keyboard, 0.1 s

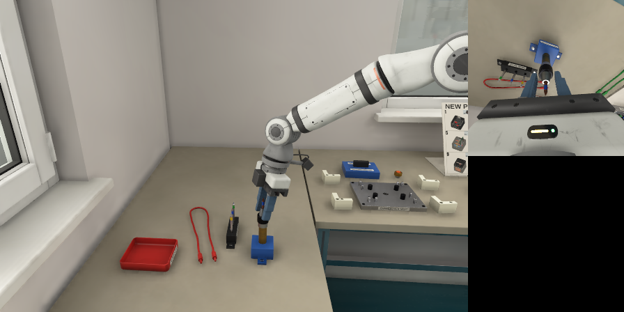R 69 470 755, -20 98 -4, 30 2 -95, 35. Camera 603, -1 38 92, 100 2 0

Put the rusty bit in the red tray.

> r6 k1 e1 j5 x8
